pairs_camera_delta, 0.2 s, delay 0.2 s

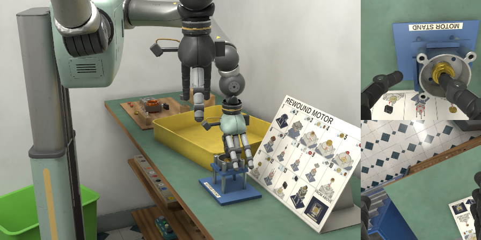R 37 -36 1031, 3 94 33, 0 -33 95, 126, tips 0 -75 145, 23 74 147, 0 74 147, -23 74 147. L 158 114 1493, 3 94 33, -24 -31 92, 45, tips 0 32 145, 23 -102 129, 0 -31 147, -23 -103 129. Base. Camera 1528, -3 -95 -32

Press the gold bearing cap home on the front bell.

R: position x=+0 y=-1 z=+1 rotation rx=-0.1 ry=+0.0 rz=+0.0 | L: position x=+1 y=+16 z=+5 rotation rx=+0.0 ry=-0.1 rz=+0.3 grip=+1 thumb thumb_x=+0 thumb_y=+0 thumb_z=+0 index index_x=+0 index_y=+0 index_z=+0 middle middle_x=+0 middle_y=+0 middle_z=+0 ring ring_x=+0 ring_y=+0 ring_z=+0 | base forward=+0 left=+0 turn_left=+0.0
